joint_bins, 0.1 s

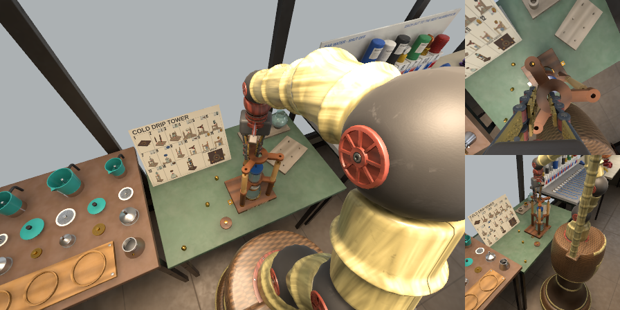R joints 11 -14 29 112 0 53 19, 425 -75 343, 0 -1 -100, -49 -87 1, 23. Torso joints 241. Base. Head -23 55. Camera 41 163 961, 53 -22 -82, -39 -92 0

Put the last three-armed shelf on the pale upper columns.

128 128 129 128 128 127 128 29 128 128 128 128 128 128
